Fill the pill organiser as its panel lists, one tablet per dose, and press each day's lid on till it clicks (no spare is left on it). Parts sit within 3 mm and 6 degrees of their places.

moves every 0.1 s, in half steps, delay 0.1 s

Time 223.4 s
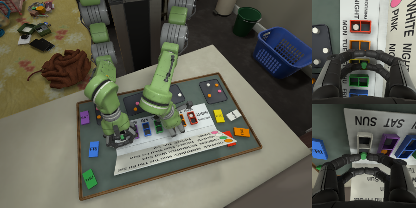C561 R471658294512594469594499533010t518486631i518513631m482506630r482494630e447629384 L523658313534594511527501404000t518509630i518496630m482487631r482514630e519607382

L501504503497500501500
R501500503
hold
L501498503
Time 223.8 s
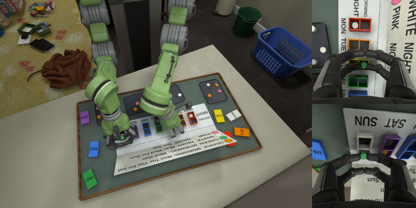C561 R471658294512594468594499533010t518486631i518513631m482506630r482494630e446629384 L523658313533594510527500404000t518509630i518496630m482487631r482514630e519607383

hold
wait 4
R501496503 L503498503
hold
hold
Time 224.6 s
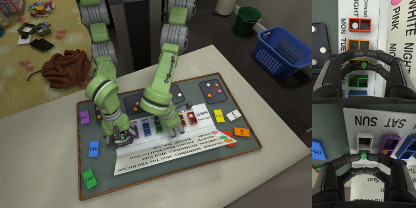C561 R471658294512594468594499533010t518486631i518513631m482506630r482494630e447629384 L523658314533594510527500404000t518509630i518496630m482487631r482514630e519608383

hold
R501500503t500501499i500498499m500499499r500501499
R502502505t500499500i500499500m500499500r500501500
R502502505i500501500m500501500r500499500
Rt500498500i500502500m500502500r500498500
Rt500498500i500503500m500503500r500497500
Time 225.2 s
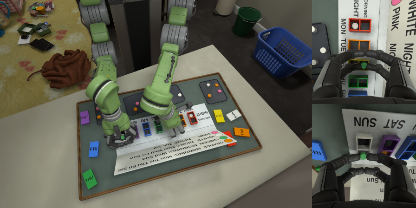C561 R471658295512594468594499533013t518485631i518514631m482508630r482492630e447629384 L523658314533594510527500404000t518509630i518496630m482487631r482514630e519608383

R501496503t500497500i500504500m500503500r500497500
R502488507t500491501i500510500m500512500r500488500
R505478515500498500500t500494500i500507500
R512476541502494501500t500498500i500503500
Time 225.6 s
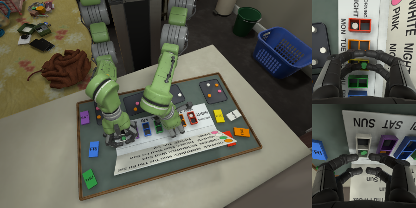C561 R471656296512594468594499534027t518478631i518521631m482516630r482484630e447629385 L523658313533594510527500404000t518509630i518496630m482487631r482514630e519608383

R521480568503490503500
R529490592505486504500
R533498605506484502500 Lt500499499
R532510602506486502500
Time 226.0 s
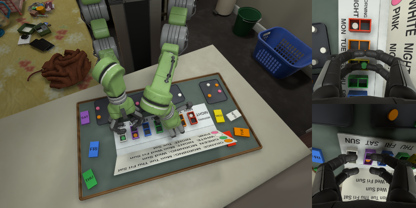C561 R477654314513595472591500542025t518479631i518521631m482520630r482480630e446631396 L523658314533594510527500404000t518509630i518496630m482487631r482514630e519607383

R528520588506488502500
R521532564506490502500
R513540539504494501500
R506534517
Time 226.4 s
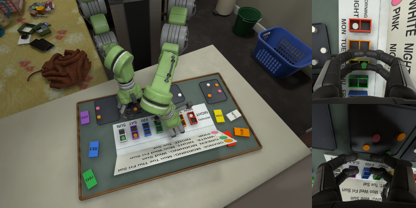C561 R482660328513596475588500548025t518479631i518521631m482520630r482480630e444635407 L523658314533594510527500404000t518509630i518496630m482487631r482514630e519607383

R502522507
R501510503
hold
hold
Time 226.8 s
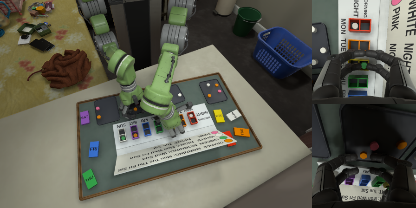C561 R482664329513596476587500549025t518479631i518521631m482520630r482480630e444636408 L523658314533594510527500404000t518509630i518496630m482487631r482514630e519607383

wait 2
R499500502t500506500i500495500m500496501r500504501 L499500502t500500499i500500499m500502499r500498499
R499504504 L499502504t500505500i500493500m500498499r500501499
Ri500495500m500495500r500505500 Lt500511502i500485501m500494500r500505500
Rt500503500i500495500m500495500r500505500 Lt500511501i500484501m500493500r500506500
Rt500502500i500495500m500495500r500505500
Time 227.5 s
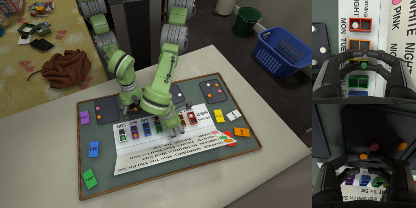C561 R482664329514596476587500549015t518485631i518516630m482516631r482484631e444636408 L523659314533594510527500404013t518516631i518487631m482484630r482516630e519608383

Rt500502500i500495500m500495500r500505500 L501496503m500496501
Rt500498500i500501500m500495500r500505500 L506488507i500499500
Ri500501500m500495500r500505500 L514482514500498500500m500499500
R501500503500498500500m500495500r500505500 L535480531499492502500
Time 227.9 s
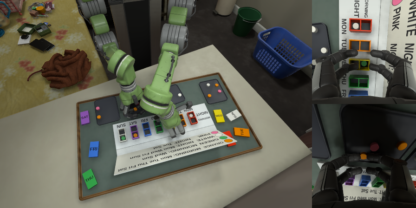C561 R482664329513596476587500549012t518485630i518514630m482510631r482490631e444636408 L524657314533594509527500404026t518521631i518479631m482479631r482520630e520607384

R501500503m500495500r500505500e501502498 L559484546499486502500t500499500e532496538
Rt500502500i500498500m500498499r500502499 L579488562499482502500
R501498503t500505499i500494498m500495497r500505497 L590492573499482502500
R502488501m500495496r500505496 L593496576501480503500
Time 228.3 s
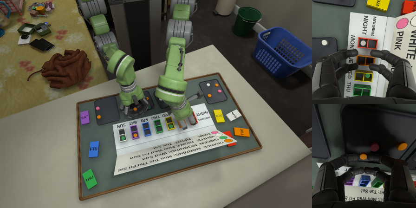C561 R482664329514596476587500549013t518485630i518514630m482507631r482493631e444636408 L537654325530595512537500407025t518520631i518480631m482479631r482520630e528609395

R505474498i500494498 L594498574501478503500
R519460484498498499500i500496498m500497498r500503498 L594500574499478502500
R539452466496496499500t500502499m500498499r500502499 L595502577499480502500
R564462445496492499500i500496498 L595506577501480503500
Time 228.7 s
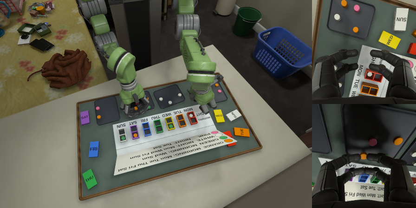C561 R485658326514596476586500550011t518486630i518513630m482506630r482494630e447633402 L557654341526595515551499414024t518520631i518480631m482479631r482520630e537612409

R580478432495490496500 L592510574502480501500
R580490432495490496500 L584516566500482500500
R571498437495490496500 L573520560500484500500
R557508451495492496500t500503499m500497499r500503499 L555526547500488500500
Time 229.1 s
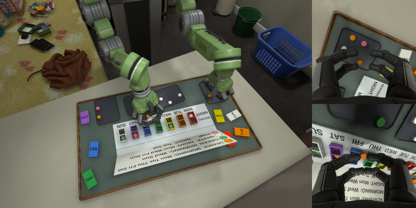C561 R501654312518595474583500556011t518486630i518513630m482506630r482494630e457628387 L576657356522596517562500422024t518520631i518480631m482479631r482520630e542615418

R541514464495494496500i500495497m500496498r500504498 L535532533500492500500
R522516481 L515528516
R507516494t500504498i500494497m500495497r500505497 L504520506501498498500
R500510500t500503498i500495498m500496498r500504498
